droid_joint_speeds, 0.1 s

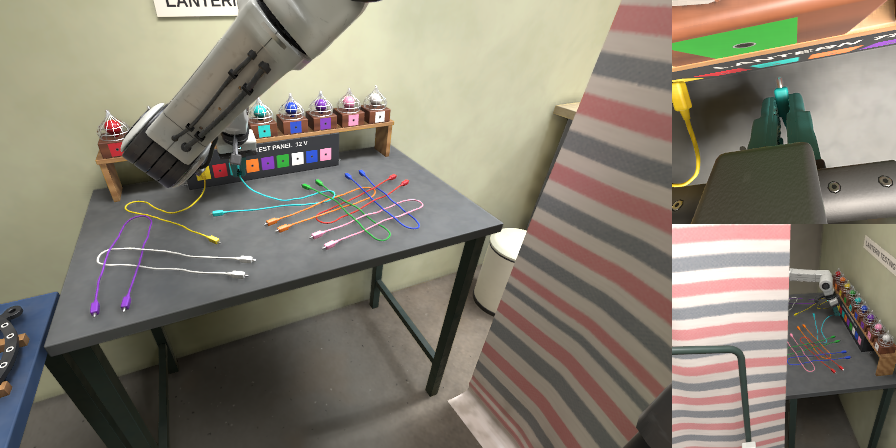R joints -59 49 80 81 -40 -69 -19, 897 88 879, 39 0 -92, 0 -100 0, 11. Torso joints 554. Base. Camera -33 187 1309, 76 -33 -56, -39 -92 1

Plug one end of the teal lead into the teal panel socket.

[0.00, 0.00, 0.00, 0.00, 0.00, 0.00, 0.00, 1.00, 0.000, 0.000, 0.000, 0.00]
